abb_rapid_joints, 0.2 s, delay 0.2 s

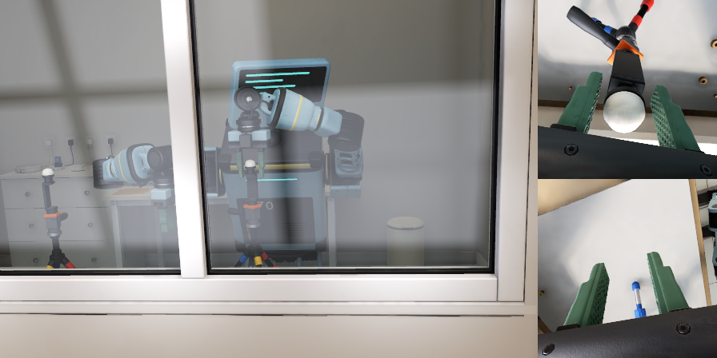R joints 131 62 -81 120 -78 103 -24, 432 -288 217, 0 -1 -100, -99 10 0, 38. L joints 149 4 -79 72 113 -109 -114, 477 -21 380, 0 1 -100, 14 99 1, 48. Torso joints 328. Base. Camera 2051 221 643, -98 -12 -17, -11 99 -4
T_ROB_R: MoveAbsJ [130.9,61.6,-80.6,120.1,-78.0,103.0,-23.8], vmax, fine, tool0;
T_ROB_R: g_MoveTo 38.1;
T_ROB_L: MoveAbsJ [149.3,4.2,-79.4,72.1,112.8,-109.3,-113.9], vmax, fine, tool0;
T_ROB_L: g_MoveTo 48.0;
Set_torso [328.1];
Set_base [0.0,0.0,0.0];

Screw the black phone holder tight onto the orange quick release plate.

T_ROB_L: MoveAbsJ [149.3,3.9,-79.4,71.9,112.8,-109.3,-113.8], vmax, fine, tool0;
T_ROB_L: g_MoveTo 44.0;
